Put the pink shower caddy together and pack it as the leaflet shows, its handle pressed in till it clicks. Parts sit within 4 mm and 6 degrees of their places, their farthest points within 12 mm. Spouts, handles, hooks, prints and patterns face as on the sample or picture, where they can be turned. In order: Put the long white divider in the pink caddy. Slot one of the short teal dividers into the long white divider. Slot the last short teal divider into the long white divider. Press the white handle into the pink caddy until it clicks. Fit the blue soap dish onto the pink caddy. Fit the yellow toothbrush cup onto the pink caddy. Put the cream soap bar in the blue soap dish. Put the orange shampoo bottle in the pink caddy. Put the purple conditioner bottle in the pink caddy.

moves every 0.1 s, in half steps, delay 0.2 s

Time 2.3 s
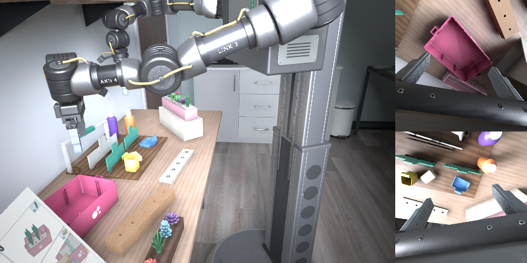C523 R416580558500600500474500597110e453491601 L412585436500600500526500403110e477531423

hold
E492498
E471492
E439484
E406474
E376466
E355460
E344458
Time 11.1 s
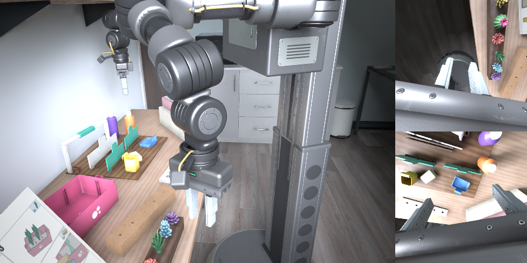C523 R416580558500600500474500597110e453491601 L499593361500600500418500557030e472497407

B500500496
B500500489
B499500481
B499500473
R501500504 L499498502 B499500465
B498500457
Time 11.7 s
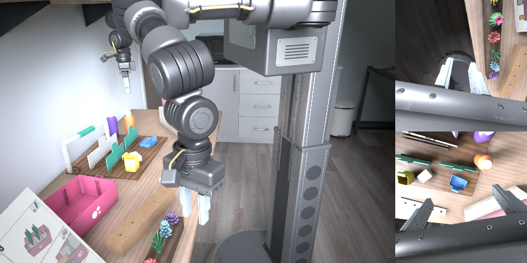C523 R421580566500600500480500598110e458491606 L492593365500600500421500562030e468497412

R501500502 L498500501 B498500451
B498500444
B498500438
R502500502 L500500502 B497500433
B497500428
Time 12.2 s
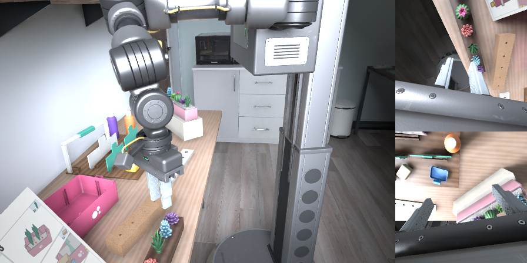C523 R437580590500600500497500600110e483491624 L472593379500600500433500574030e456497431

B497500423
B497500420
B497500416
L500500500 B497500413
B497500413
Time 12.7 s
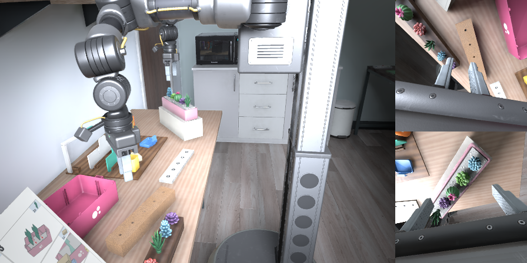C523 R471580622500600500525500597110e525491642 L447593410500600500456500590030e446497464

R502500501 B496500412
B496500412
R502498499 B497500412
B497500414
B497500416
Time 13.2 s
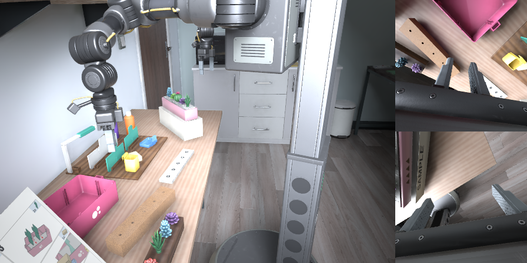C523 R524580647500600500556500583110e576491647 L429593455500600500489500599030e446497503

B497500419
B497500422
B497500427
B497500433
B497500438
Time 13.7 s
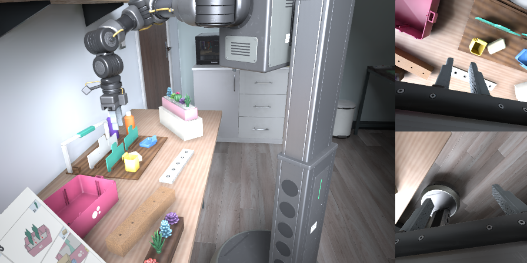C523 R566580652500600500575500566110e622491638 L426593491500600500514500599030e456497536

B498500445
R496500499 L498500496 B498500450
B498500457
B498500466
R498498499 B499500473
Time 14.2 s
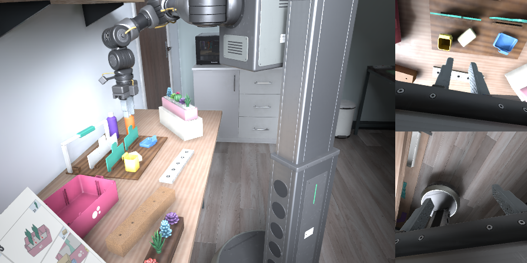C523 R599580649500600500587500550110e650491625 L430593518500600500533500594030e468497557

B500500481
B500500489
R496500500 L497500498
hold
L499500497
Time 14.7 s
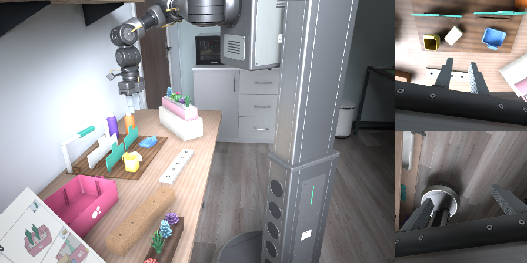C523 R609580647500600500590500545110e659491619 L432593527500600500539500592030e472497563

hold
hold
hold
hold
hold
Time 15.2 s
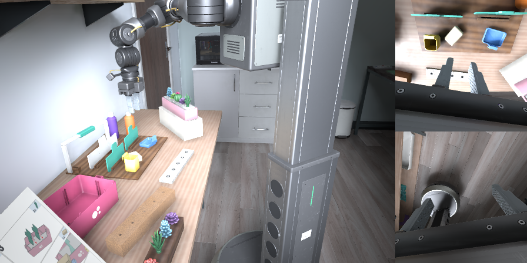C523 R608580647500600500589500545110e658491619 L432593526500600500539500592030e472497562

hold
R500502500
R500506500e500506500 L500498500e500500500
R500510500e500512500
R500514500e500516500 Le502502501
R500518500e500518500 Le502502501
R500522500e500522500 Le502502501
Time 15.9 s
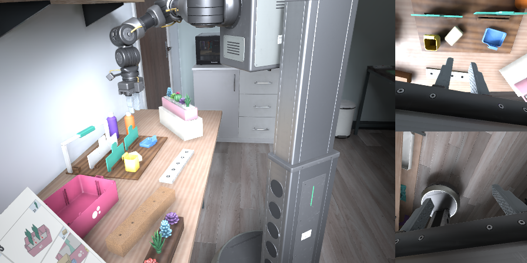C523 R608581647500600500589500545110e658493619 L432593526500600500539500592030e472497562

R500526500e500526500 Le503504499
R500530500e500530500 Le503504499
R501534498e500534500 Le504504498
R501534498e500536500 Le505504499
R501538498e500540500 Le505508499
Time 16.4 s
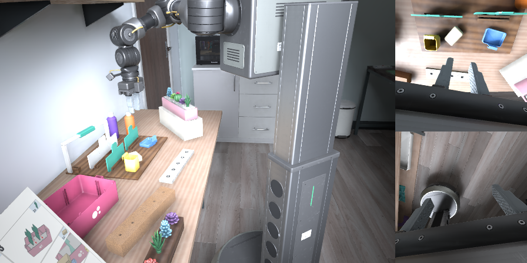C523 R608588647500600500589500545110e658499619 L432593526500600500539500592030e472498562

R500540500e500542500 Le505506499
R500544500e500544500 Le505506499
R500548500e499544502 Le507506497
R500548500e500544500 L500498500e508508495
R498550499e500548500 Le509508496
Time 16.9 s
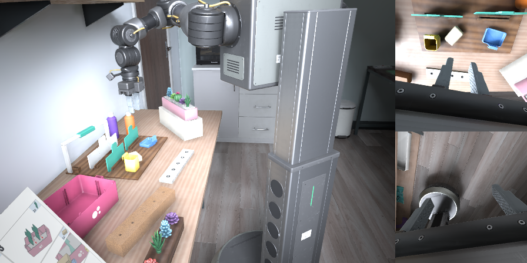C523 R608597647500600500589500545110e658510619 L432593526499600500539500592030e474499562

R500548500e500548500 Le510508494
R500548500e500548500 Le510508494
R500548500e500548500 Le510510494
R500546500e500546500 Le511508493
R500548500e500548500 Le511508493
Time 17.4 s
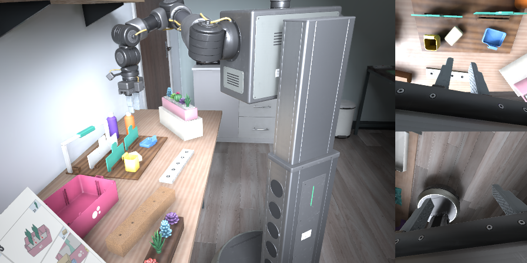C523 R608609647500600500589500545110e658521620 L432593526499600500539500592030e476502561

R501546498e500546500 Le511510493
R501542498e500544500 L500500500e511510493
R500540500e500542500 Le512510491
R500542500e500544500 Le513510489
R498544499e500546500 Le513512489
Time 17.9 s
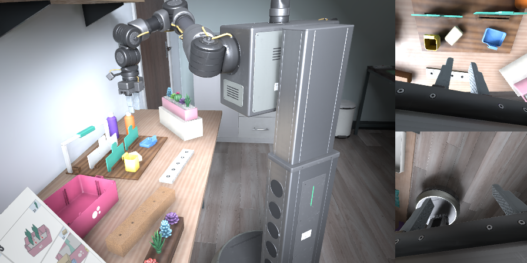C523 R608620647500600500589500545110e658532620 L432593526499600500539500592030e479504559

R500544500e500546500 Le513512489
R500544500e500546500 Le513514489
R500542500e500544500 Le513514489
R500538500e501542498 Le514514488
R500534500e501538498 L500502500e513514487
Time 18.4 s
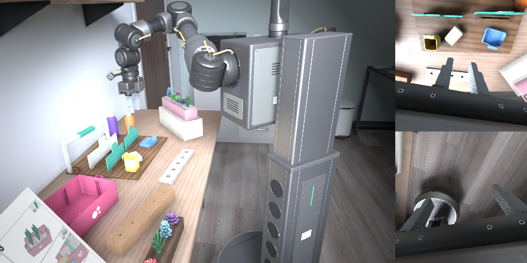C523 R608631647500600500589500545110e658543620 L432593526500600500539500592030e482507556

R501532498e501536498 Le512512488
R500530500e500530500 Le508510491
R500526500e500526500 Le507510492
R500524500e500524500
R498518499e497518501
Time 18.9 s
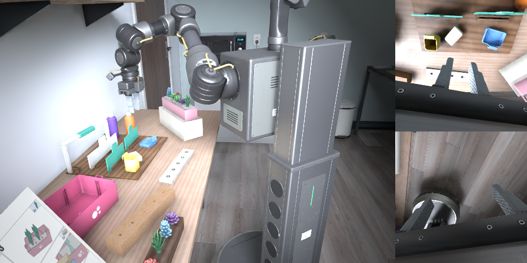C523 R608639647500600500589500545110e658551619 L432593526500600500539500592030e485509554

R500514500e500514500
R500510500
hold
hold
hold
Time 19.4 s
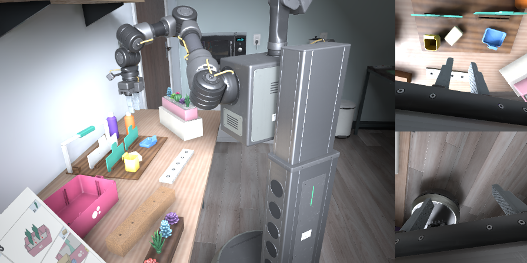C523 R608642647500600500589500545110e658554619 L432593526500600500539500592030e486510553

E501500
E511500
E529500
E552500
E578500
E603500
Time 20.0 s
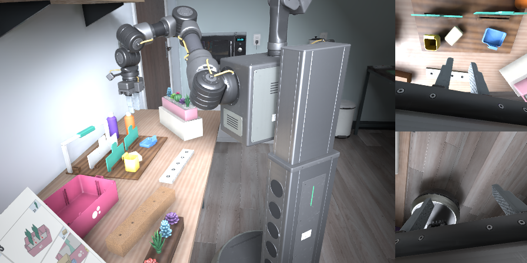C523 R608642647500600500589500545110e658554619 L432593526500600500539500592030e486511553

E625500
E645500
E662500
E674500
E684500
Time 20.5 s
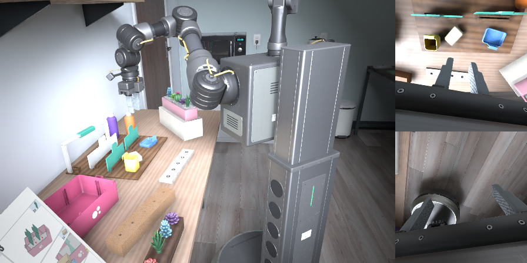C523 R608642647500600500589500545110e658554619 L432593526500600500539500592030e486511553

E688500
E688500
E683500
E675500
E662500
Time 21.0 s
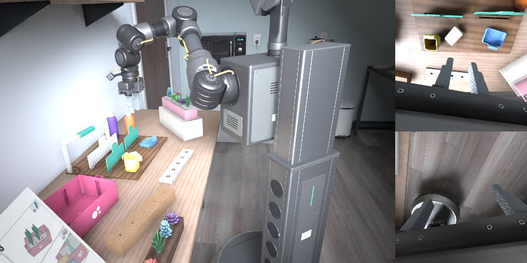C523 R608642647500600500589500545110e658554619 L432593526500600500539500592030e486511553

E646500
E627500
E605500
E580500
E554500
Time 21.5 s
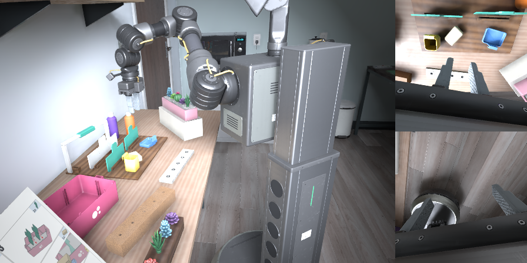C523 R608642647500600500589500545110e658554619 L432593526500600500539500592030e486511553

hold
hold
hold
hold
hold
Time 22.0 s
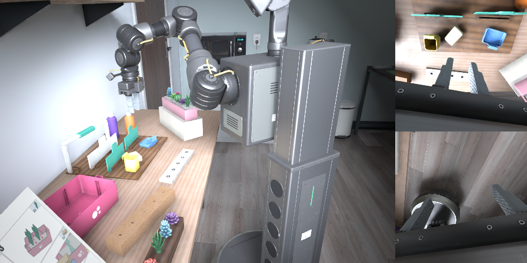C523 R608642647500600500589500545110e658554619 L432593526500600500539500592030e486511553

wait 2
L490504500500510500486e492492492
L476508501500524500500e481482483
L450516504500548500500e457476470
L430522505500568500500e437490473
L414528506500584500500e421512478
L410530508500588500500
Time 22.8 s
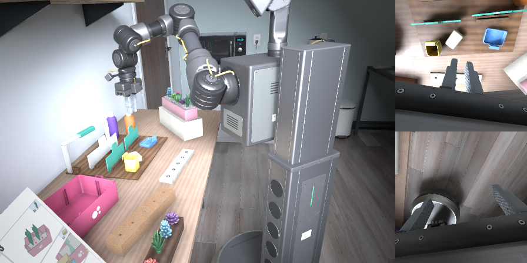C523 R608643647500600500589500545110e658554619 L426595527500600500557500582016e479507549

L406530508500592500500
L408530508500590500500
L408532506500592500500e419530468
L412538506502588500500e424528464
L428550505502572502500e435538475
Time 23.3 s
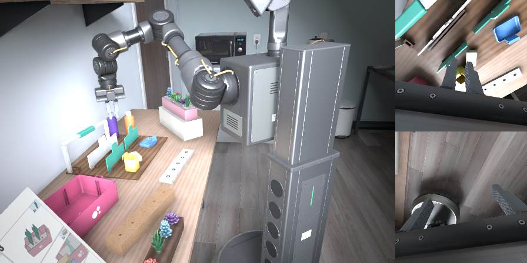C523 R608643647500600500589500545110e658554619 L402603529501600499599499515016e459516544

L450562504502550502500
L476556503500526502500
L490540502500510500500
L498520500
hold
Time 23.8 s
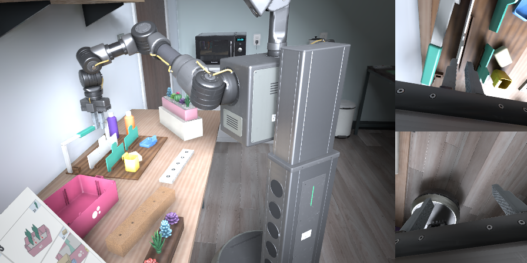C523 R608642647500600500589500545110e658554619 L391614529500600500597500478016e448525541

hold
hold
hold
hold
hold
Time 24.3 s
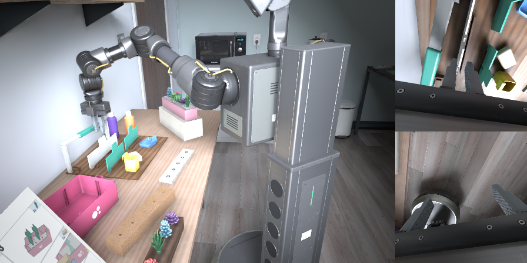C523 R608643647500600500589500545110e658554619 L391616529500600500597500477016e448526541

L502498502
hold
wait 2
L500512498
L500526498
L500548498
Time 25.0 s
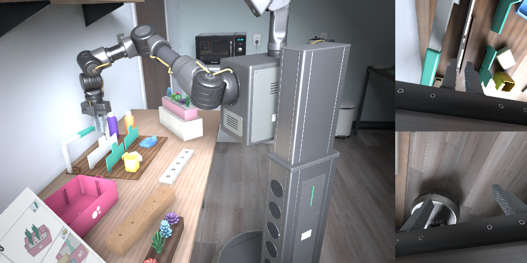C523 R608643647500600500589500545110e658554619 L391616530500600500597500478016e448526542

L498560500
L500558500
L500544500
L500530498
L500520498
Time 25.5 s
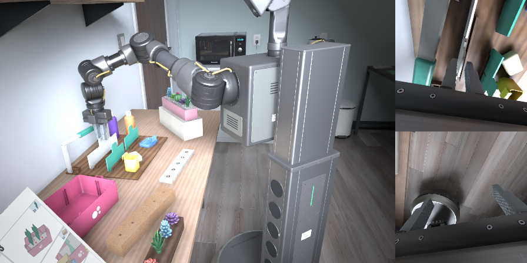C523 R608643647500600500589500545110e658554619 L391627530501600500597499478016e446534543

L500512500
hold
hold
hold
L502500500500502502496
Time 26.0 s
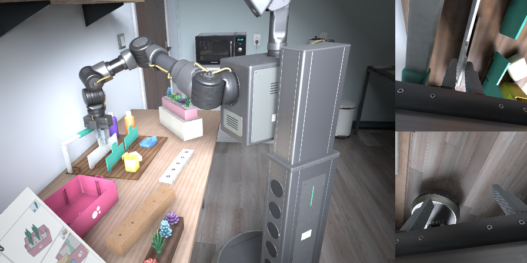C523 R608643647500600500589500545110e658554619 L391631529500600500597500478016e445536543

hold
L500500500500500500500
hold
hold
hold
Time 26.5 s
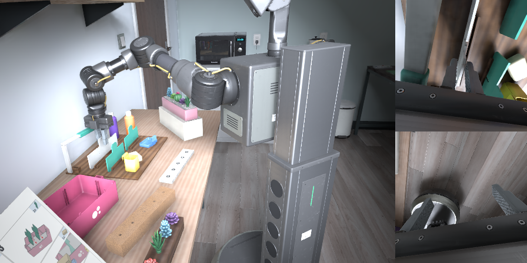C523 R608643647500600500589500545110e658554619 L391631529500600500597500477016e445536544

L502500500500500500497
hold
L500500500500500500497
hold
hold
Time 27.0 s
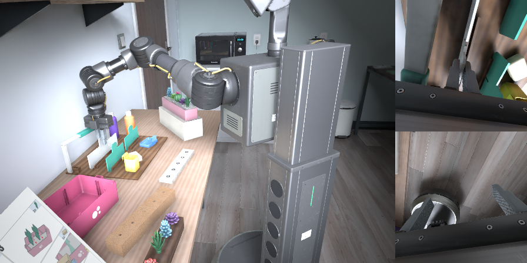C523 R608643647500600500589500545110e658554619 L391631530500600500597500477003e446536544

hold
L500486500
L500468496
L501440486
L503422468500502500500e507442482
L507420440
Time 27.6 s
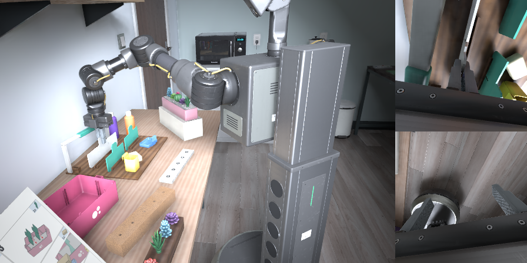C523 R608643647500600500589500545110e658554619 L391626529500600500597500477003e446533543

L508432412500502500500
L507444396500502500500
L507450392500504500500
L507452390e480452449
L509452390e481442439
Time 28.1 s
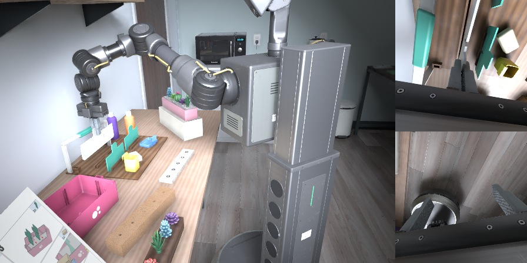C523 R608643647500600500589500545110e658554619 L392611512500600500597500475003e445521536

L509456388500502500500e477448435
L511464386500504500500e473468441
L509480384498504500500e467486442
L507494386498504498500
L509504382
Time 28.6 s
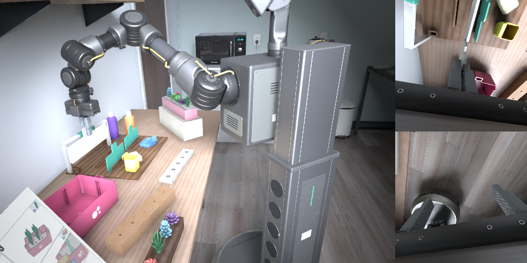C523 R608642647500600500589500545110e658554619 L394601486499600501596501473003e439511522

L509510382500504500500
L509514382
L509516384
L509516384498502500500
L507516386498504500500
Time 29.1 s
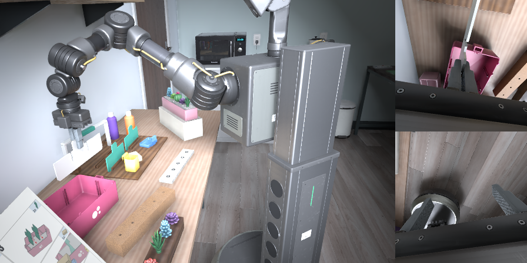C523 R608642647500600500589500545110e658554619 L397602458500600501595500470003e428514505

L507518396
L508518412500502500500
L507514438500502500500e487508445
L504508460
L501502482
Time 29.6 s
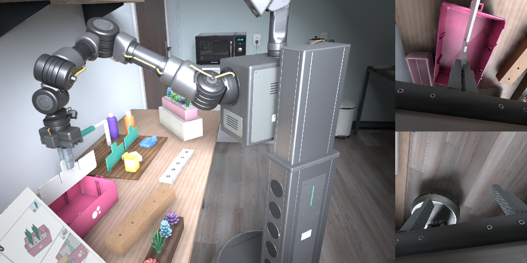C523 R608642647500600500589500545110e658554619 L399607432500600500595500468003e421518486

L500500494
hold
hold
L500512500
L500522500
L500534500
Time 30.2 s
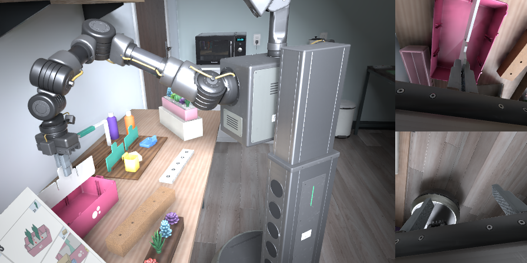C523 R608642647500600500589500545110e658554619 L399607430500600500595500468003e421518484

L498536500
L500540500
L500540500
L502540500
L500540500
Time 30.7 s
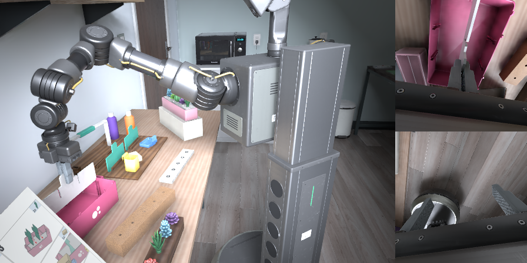C523 R608642647500600500589500545110e658554619 L398616430500600500595500468003e418523483

L500540500
L500540500
L500540500
L500538500
L500534500
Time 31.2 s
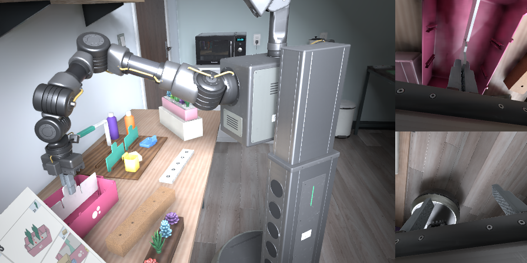C523 R608642647500600500589500545110e658554619 L399626430500600500595500468003e416529482

L500526500
L500516500
hold
hold
hold
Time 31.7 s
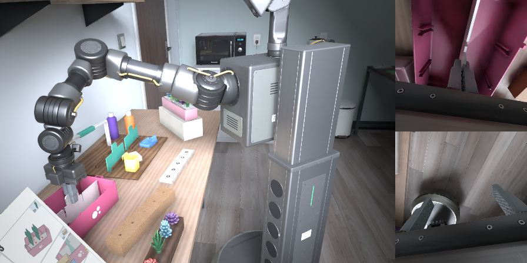C523 R608642647500600500589500545110e658554619 L398632430500600500595500468003e415532481

L500502500500500500513
hold
hold
hold
hold
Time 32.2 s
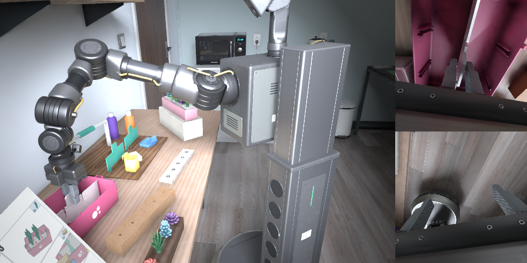C523 R608642647500600500589500545110e658554619 L398632430500600500595500468016e415532481

hold
hold
L500486500500500500510
L500468500
L502438506
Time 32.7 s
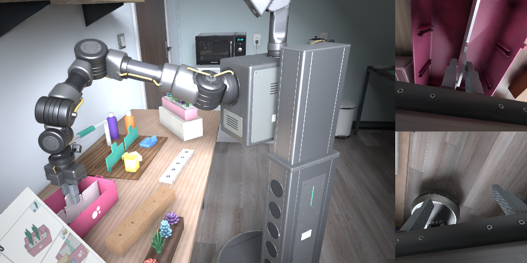C523 R608642647500600500589500545110e658554619 L398632430500600500595500468016e415532481

L503418516e521448525
L508426546500498500500e526448551
L510446581e530456577
L513476605500496500500e534472598
L515492615
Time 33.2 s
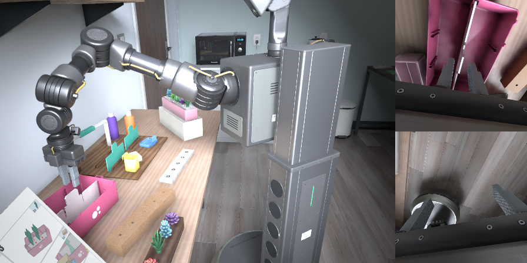C523 R608642647500600500589500545110e658554619 L400616440499600500595501469026e420522491

L517500619500496500500
L517500617
L517500619500496498500
R500500500 L517500617500496498500
L515500617
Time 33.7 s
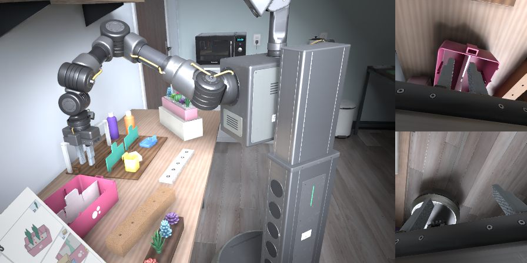C523 R608642647500600500589500545110e658554619 L403615465499600499596500471026e430519515

L515500617502496500500e561492577
L515498617502496500500e563492571
L515498617502496500500e567494569
L515500617500496500500e567500565
L517500617
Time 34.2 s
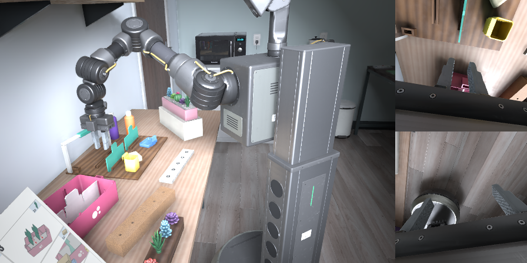C523 R608642647500600500589500545110e658554619 L407615493500600500597500474026e445518534

L517500617500496500500
L517500617
L515500617502496500500
L515500617
L515500617502496500500e551500528
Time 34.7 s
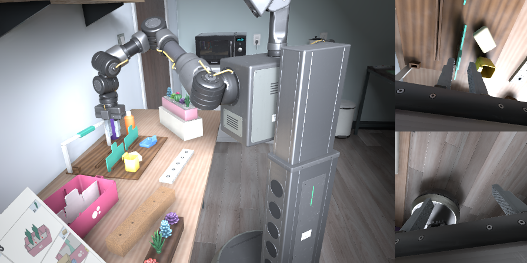C523 R608642647500600500589500545110e658554619 L411615524500600500597500478026e460519547

L515500617500496500500e545500524
L515498619
L515500615500496500500
L515500605
L512500589
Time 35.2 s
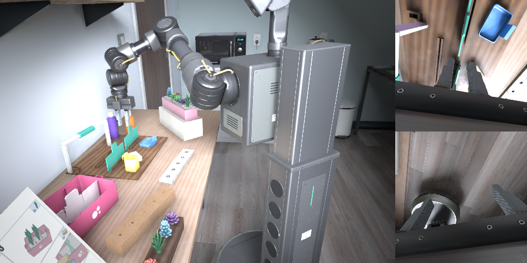C523 R608642647500600500589500545110e658554619 L415615552500600499598500481026e471520553

L507500562502498500500
L504500540
L503500520
hold
L500500500
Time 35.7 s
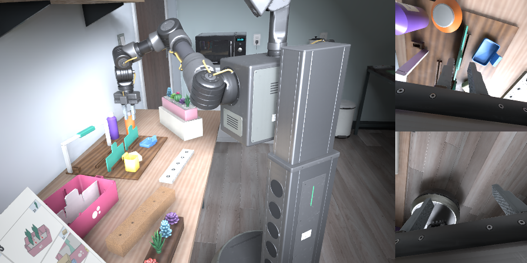C523 R608642647500600500589500545110e658554619 L416615564500600500598500482026e473522555

hold
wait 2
L500512498
L500528500
L500552500
L498566500
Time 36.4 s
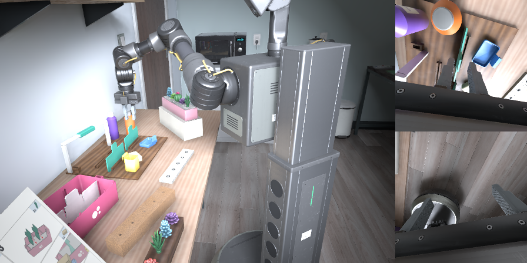C523 R608642647500600500589500545110e658554619 L416618563500600500598500482026e473523556

L500566498
L500552500e490528506
L500534500
L500524500
L500512498
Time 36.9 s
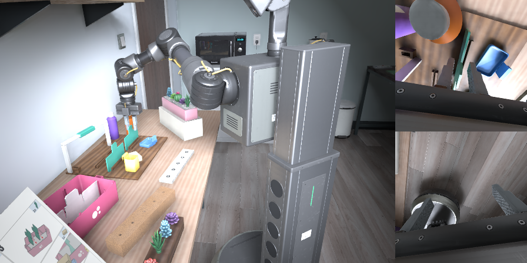C523 R608643647500600500589500545110e658554619 L416631564500600500598500482026e471531558

hold
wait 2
L500500500500500500496
hold
hold
L500500500500500500496
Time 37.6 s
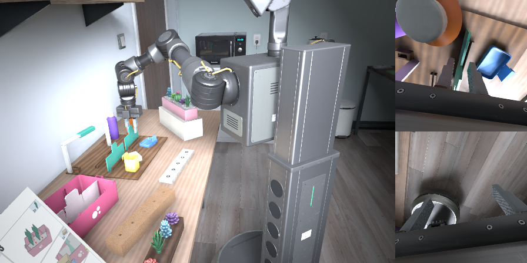C523 R608642647500600500589500545110e658554619 L416633563500600500598500482022e470533558

hold
L500500500500500500496
hold
L500500500500500500496
hold
